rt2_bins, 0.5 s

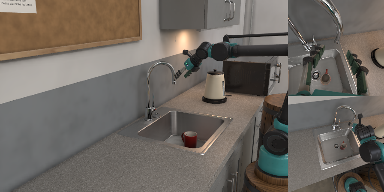R 103 -615 438, -32 -66 -67, -91 42 2, 70. Camera 1576 57 782, -81 -52 -28, -53 85 -3

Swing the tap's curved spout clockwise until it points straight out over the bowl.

0 122 114 118 127 125 127 102
